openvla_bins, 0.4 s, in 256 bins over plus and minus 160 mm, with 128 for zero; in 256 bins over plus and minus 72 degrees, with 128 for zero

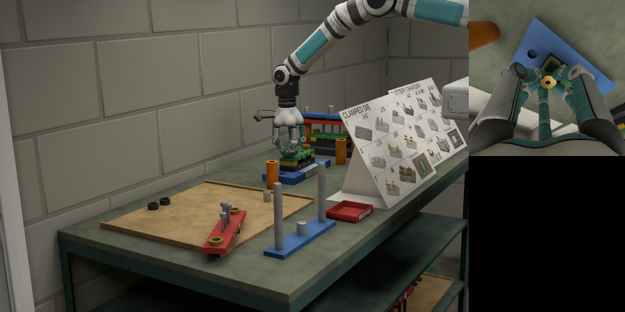R 178 -17 1960, 4 97 23, 79 -17 59, 21, tips 0 -18 145, 20 0 145, 6 19 145, -15 9 145, -14 -9 145. Base. Camera 544, -4 -97 -23

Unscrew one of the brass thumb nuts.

129 127 128 125 53 111 3 128 131 126 123 125 125 130 122 125 133 130 127 128 132 126 128 128 128
